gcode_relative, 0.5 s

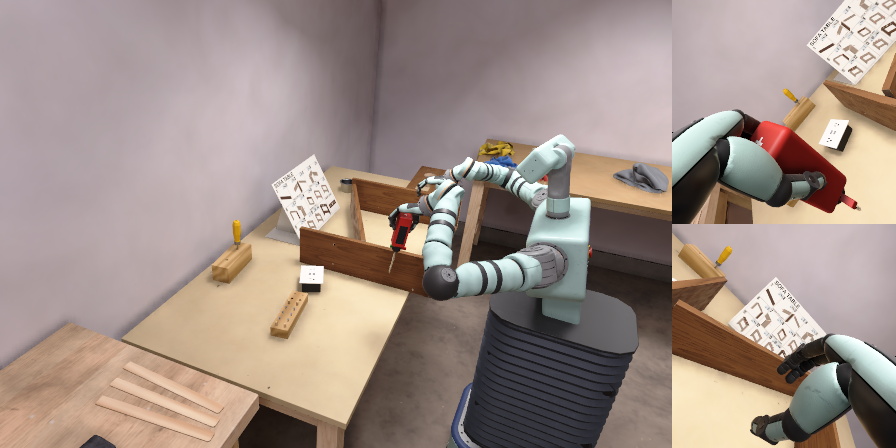R 537 -226 1012, 26 0 -96, 96 -1 26, 48, tips 13 9 104, 18 70 105, 3 70 106. L 498 194 1083, 21 -1 -98, -98 0 -21, 32, tips 29 -16 104, 15 -64 105, 3 -59 104. Base. Camera 119 1455 1787, 38 -79 -47, -89 -45 4

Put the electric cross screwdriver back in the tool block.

T1 G91 G1 X0.0 Y1.1 Z0.2 A0.0 B0.0 C0.0 S49.0
T2 G91 G1 X0.0 Y0.9 Z-0.3 A0.0 B0.0 C0.0 S17.7
M100 (base) 55.6 73.3 -13.8
